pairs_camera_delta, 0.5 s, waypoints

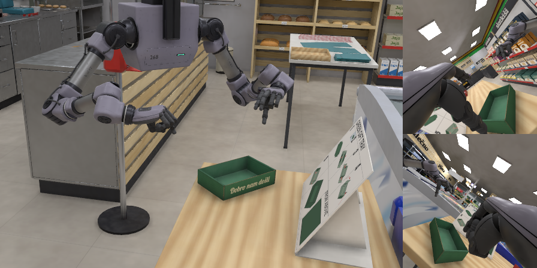R -93 -8 1448, 65 70 30, 76 -62 -19, 0, tips 21 44 80, 20 47 125, 5 44 75, -11 40 67, -27 37 59. L 220 -72 1619, -31 89 -32, 29 41 86, 96, tips 15 12 123, 26 -104 125, 5 -106 125, -11 -40 67, -27 -38 59. Base. Camera 693, 3 -93 -35

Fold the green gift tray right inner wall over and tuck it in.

R: position x=+0 y=+0 z=+1 thumb thumb_x=+0 thumb_y=-1 thumb_z=+0 index index_x=+0 index_y=+0 index_z=+0 middle middle_x=+0 middle_y=+0 middle_z=+0 ring ring_x=+0 ring_y=+0 ring_z=+0 little little_x=+0 little_y=+0 little_z=+0 | L: position x=+1 y=-1 z=+0 thumb thumb_x=+0 thumb_y=+0 thumb_z=+0 index index_x=+0 index_y=-1 index_z=+0 middle middle_x=+0 middle_y=+0 middle_z=+0 ring ring_x=+0 ring_y=+0 ring_z=+0 little little_x=+0 little_y=+0 little_z=-1 | base forward=+0 left=+0 turn_left=+0.0
